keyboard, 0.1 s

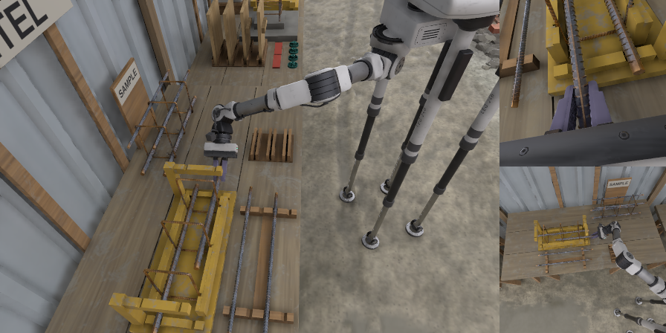R -163 839 691, -10 61 -79, -99 0 12, 16. Base. Camera 873, -5 75 66, 100 7 0

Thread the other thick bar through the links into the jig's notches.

> d1 f2 s2 x16
